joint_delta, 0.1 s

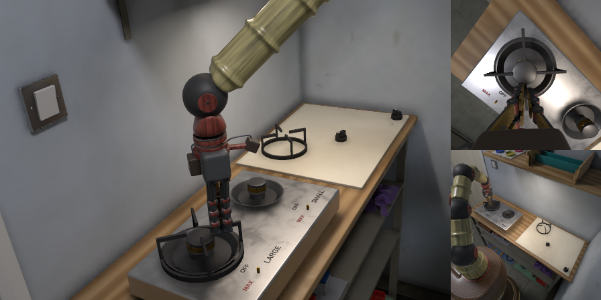R joints -40 41 20 68 0 50 -4, 577 466 137, 0 0 -100, 71 -71 0, 5. Torso joints 299. Base. Camera 86 1131 699, 51 -74 -43, -84 -53 -10

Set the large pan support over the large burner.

R500499502501499494500514 B500500500
